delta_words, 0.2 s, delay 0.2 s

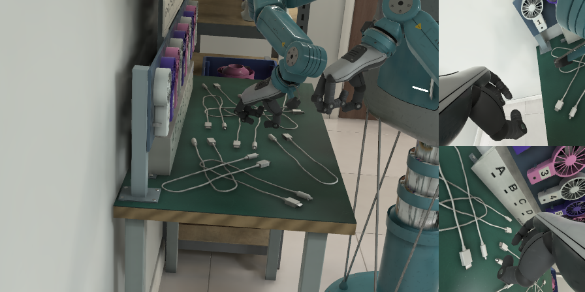R 124 517 1358, 14 93 34, -92 0 39, 13, tips 17 27 106, 18 66 107, 6 44 73. L 244 394 1115, 0 100 0, 88 0 47, 14, tips 17 -26 106, 17 -66 107, 6 -44 74. Base. Camera 605, 2 39 92, 100 -6 0

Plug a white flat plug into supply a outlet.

R right 9 down 25 near 13 tipaway 6 cw 16 tipright 3 open 2t500499500i500502500m500500500 L right 0 close 1t500499500i500499500m500500500 B500500500
